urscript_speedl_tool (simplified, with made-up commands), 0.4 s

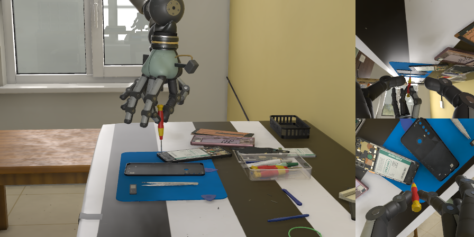R -36 252 1128, -5 100 -6, -64 -8 -76, 5, tips 0 -12 143, 23 78 145, 0 11 146, -23 78 145. L -35 266 1324, 4 70 -71, 100 0 6, 29, tips 0 25 129, 23 -102 129, 0 -22 131, -23 -103 129. Base. Camera 1051, 0 22 97, 100 0 0

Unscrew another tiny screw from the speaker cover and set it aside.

right: speedl(in_tool([0.001, 0.001, -0.002, -0.01, 0.17, -2.18]), a=5)
right: rq_move(255)
right: set_thumb([0.000, 0.000, 0.000])
right: set_index([0.000, 0.000, 0.000])
right: set_middle([0.000, 0.000, 0.000])
right: set_ring([0.000, 0.000, 0.000])
left: speedl(in_tool([0.000, 0.000, 0.000, 0.00, 0.00, 0.00]), a=5)
left: rq_move(196)
left: set_thumb([0.000, 0.000, 0.000])
left: set_index([0.000, 0.000, 0.000])
left: set_middle([0.000, 0.000, 0.000])
left: set_ring([0.000, 0.000, 0.000])
set_base([0.000, 0.000, 0.000])
